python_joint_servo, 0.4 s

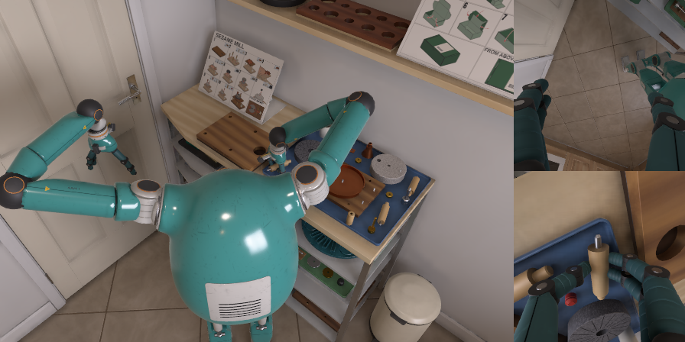R joints 107 69 -111 133 -115 61 -107, 394 -204 26, 31 -4 -95, 89 37 27, 19, tips 0 -18 145, 12 18 146, -12 17 146. L joints 80 121 -49 131 -57 94 -74, 251 378 238, 0 -1 -100, -35 -94 1, 126, tips 0 75 145, 12 -74 147, -12 -74 147. Torso joints 480. Base. Camera -726 14 1198, 68 -8 -73, -12 -99 0
right.servo_j([1.865, 1.197, -1.940, 2.328, -2.013, 1.066, -1.867])
right.gripper.move(0.019)
right.move_thumb(0.000, -0.018, 0.145)
right.move_index(0.012, 0.018, 0.146)
right.move_middle(-0.012, 0.017, 0.146)
left.servo_j([1.395, 2.115, -0.861, 2.294, -0.993, 1.635, -1.297])
left.gripper.move(0.126)
left.move_thumb(0.000, 0.075, 0.145)
left.move_index(0.012, -0.074, 0.147)
left.move_middle(-0.012, -0.074, 0.147)
torso.move(0.480)
base.move(0.000, 0.000, 0.000)

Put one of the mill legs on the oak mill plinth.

right.servo_j([1.962, 1.184, -1.914, 2.292, -1.867, 1.109, -1.845])
right.gripper.move(0.003)
right.move_thumb(0.000, 0.009, 0.131)
right.move_index(0.012, -0.004, 0.137)
right.move_middle(-0.012, -0.005, 0.137)
left.servo_j([1.397, 2.119, -0.860, 2.293, -0.992, 1.635, -1.300])
